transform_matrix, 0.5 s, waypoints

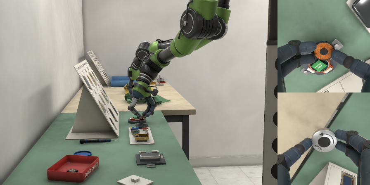R 545 -257 71, -1 0 -100, -86 51 1, 39, tips 0 -29 145, 12 27 146, -12 27 146. L 426 -1 29, 0 -1 -100, 49 87 0, 23, tips 0 20 129, 12 -20 131, -12 -20 131. Base. Camera -64 1394 356, 34 -93 -15, -94 -34 -2
right matrix: -0.509 -0.861 -0.014 0.545 -0.861 0.509 0.004 -0.257 0.003 0.015 -1.000 0.071; gripper: 0.039; thumb: 0.000 -0.029 0.145; index: 0.012 0.027 0.146; middle: -0.012 0.027 0.146
left matrix: -0.872 0.490 0.002 0.426 0.490 0.872 -0.007 -0.001 -0.005 -0.005 -1.000 0.029; gripper: 0.023; thumb: 0.000 0.020 0.129; index: 0.012 -0.020 0.131; middle: -0.012 -0.020 0.131
base: 0.000 0.000 0.000

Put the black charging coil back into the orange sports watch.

right matrix: -0.509 -0.861 -0.015 0.546 -0.861 0.509 0.005 -0.257 0.003 0.015 -1.000 0.070; gripper: 0.024; thumb: 0.000 -0.021 0.144; index: 0.012 0.021 0.145; middle: -0.012 0.021 0.145
left matrix: -0.872 0.490 0.002 0.458 0.490 0.872 -0.006 -0.028 -0.005 -0.004 -1.000 0.032; gripper: 0.008; thumb: 0.000 0.017 0.128; index: 0.012 -0.017 0.130; middle: -0.012 -0.018 0.130
